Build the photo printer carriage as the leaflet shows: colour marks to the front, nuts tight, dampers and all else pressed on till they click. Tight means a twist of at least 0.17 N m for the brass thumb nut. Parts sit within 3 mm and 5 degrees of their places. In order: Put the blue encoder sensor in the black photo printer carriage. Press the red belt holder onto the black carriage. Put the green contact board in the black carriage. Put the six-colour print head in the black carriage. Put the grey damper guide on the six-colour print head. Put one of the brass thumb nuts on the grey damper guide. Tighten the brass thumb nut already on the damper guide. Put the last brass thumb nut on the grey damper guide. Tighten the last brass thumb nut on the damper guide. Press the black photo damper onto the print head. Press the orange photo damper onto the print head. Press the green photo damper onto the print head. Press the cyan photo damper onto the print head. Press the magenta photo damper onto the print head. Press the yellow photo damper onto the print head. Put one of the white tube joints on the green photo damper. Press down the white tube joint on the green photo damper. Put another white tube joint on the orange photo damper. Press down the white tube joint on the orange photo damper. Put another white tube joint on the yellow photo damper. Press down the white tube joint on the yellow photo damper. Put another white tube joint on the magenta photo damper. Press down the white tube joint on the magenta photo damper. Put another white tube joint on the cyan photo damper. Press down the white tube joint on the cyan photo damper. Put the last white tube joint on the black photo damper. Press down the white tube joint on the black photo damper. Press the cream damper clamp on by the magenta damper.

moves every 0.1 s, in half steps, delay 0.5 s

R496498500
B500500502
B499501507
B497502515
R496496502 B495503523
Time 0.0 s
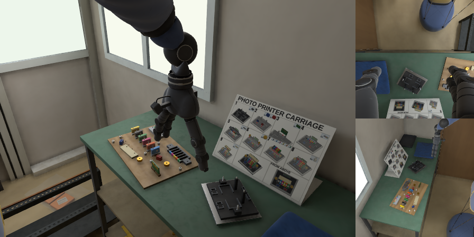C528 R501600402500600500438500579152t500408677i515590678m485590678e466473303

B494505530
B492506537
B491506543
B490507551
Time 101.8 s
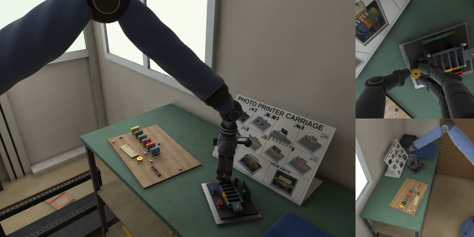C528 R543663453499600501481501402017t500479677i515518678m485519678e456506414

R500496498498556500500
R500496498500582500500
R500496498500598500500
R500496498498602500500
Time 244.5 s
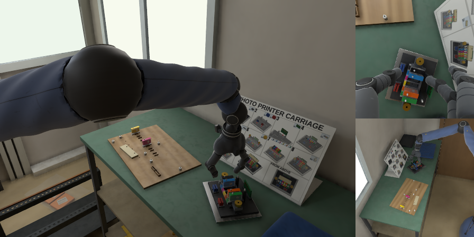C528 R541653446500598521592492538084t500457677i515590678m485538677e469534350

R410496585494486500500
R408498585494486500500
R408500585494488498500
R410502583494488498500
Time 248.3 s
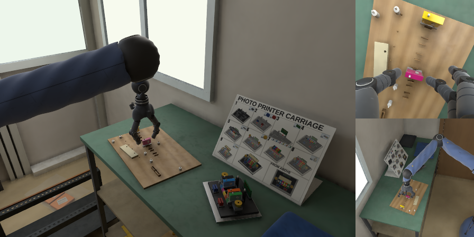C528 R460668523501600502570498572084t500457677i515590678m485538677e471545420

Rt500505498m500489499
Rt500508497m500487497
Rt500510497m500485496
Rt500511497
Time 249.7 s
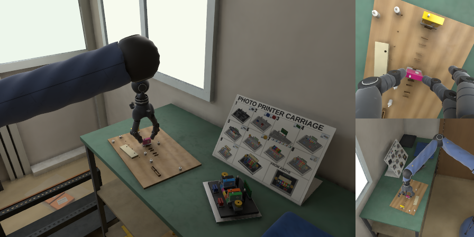C528 R460666523501600502569498572068t500469677i515590678m485528680e471544420

R586466414500512500500
R586472414500510500500
R586476414500510500500
R587480412498512498500
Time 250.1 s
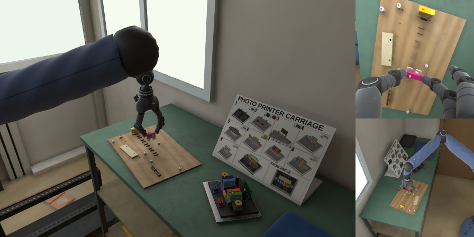C528 R468654515502600502573497569068t500469677i515590678m485528680e472536408

R587482412500512498500
R586484414500512500500e497496450
R587486412500510498500
R587490412498510498500
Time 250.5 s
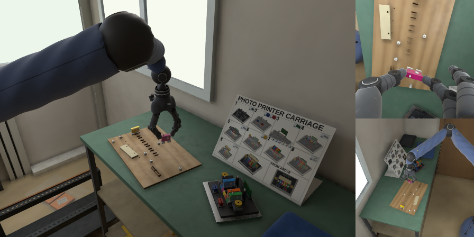C528 R487647497502600503578497562068t500469677i515590678m485528680e470527391

R587492412498512498500
R586496416500512498500
R584498416500510498500
R576502424500510498500
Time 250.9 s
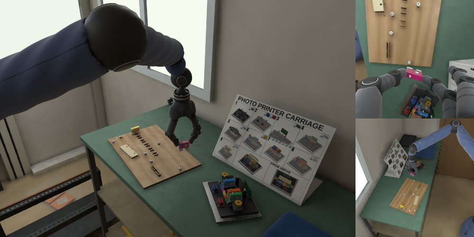C528 R506643477502600503583497555068t500469677i515590678m485528680e469523377

R568504430500510498500
R558510442500508498500
R545514453498506498500
R527522473
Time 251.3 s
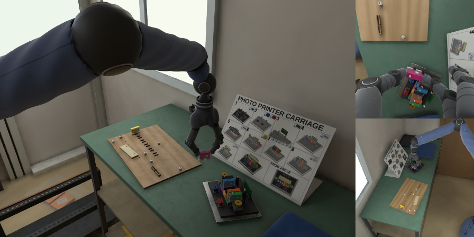C528 R526642458503600502588497548068t500469677i515590678m485528680e467522367

R512526486
R502518496500500498500
hold
hold
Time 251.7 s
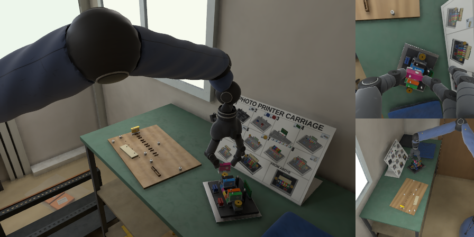C528 R542644443503600503591496542068t500469677i515590678m485528680e468524362

hold
hold
hold
R498496502
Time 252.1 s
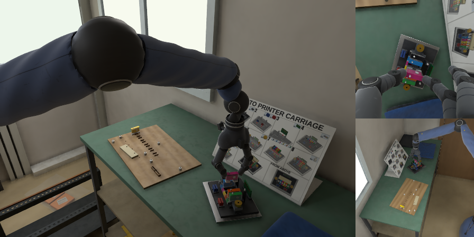C528 R546650438503600502591496541068t500469677i515590678m485528680e469527362

R496496504
R496498504
hold
R498496502
hold
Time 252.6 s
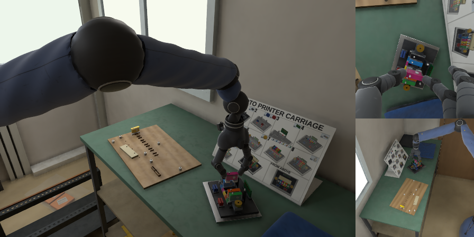C528 R546650438503600502591496541068t500469677i515590678m485528680e469527361

R496500500502500500500
R498510498510500504500
R500516496516500506500
R500520492516502508500
R498522494518502509500
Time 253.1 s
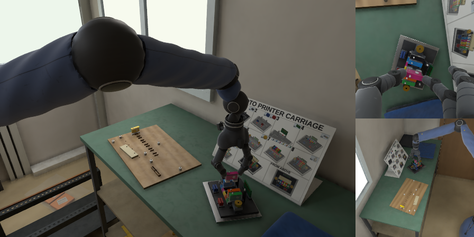C528 R546650439503600502591496541068t500469677i515590678m485528680e469527362

R498520496518502507500
R498516494516502506500
R498510498
R498504500
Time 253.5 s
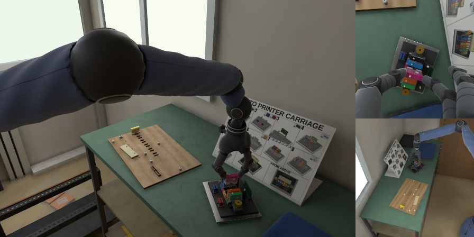C528 R546653438500600510591496540068t500469677i515590678m485528680e469530357

R498500498498498500500
R498498494496498498500
R500498498496500498500
R502500504492502498500
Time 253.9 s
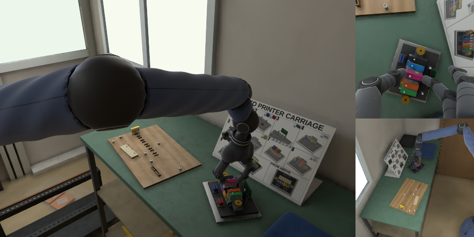C528 R546658437495597522592496538068t500469677i515590678m485528680e470538348

R496504510484500492500
R490506512480500485500
R492502508
R496496504496500496500
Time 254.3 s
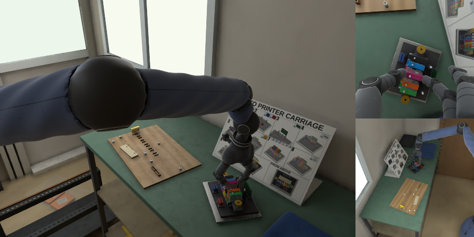C528 R547659437495598520592496539068t500469677i515590678m485528680e470539349

hold
R498496500
R496498502498500498500
R494502508490500496500
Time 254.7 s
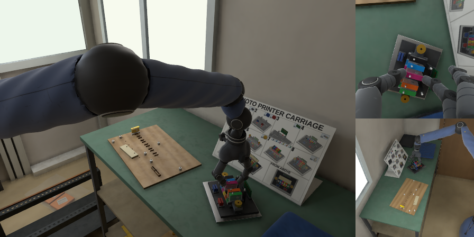C528 R546660438501600510592495539068t500469677i515590678m485528680e471536355

R492504510486500492500
R494506508
R496504502
R496506500
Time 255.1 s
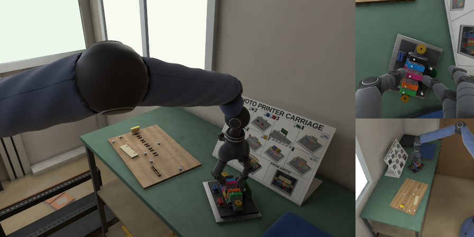C528 R546660438502600509592494539068t500469677i515590678m485528680e471535356

R496506500
hold
hold
R498496502
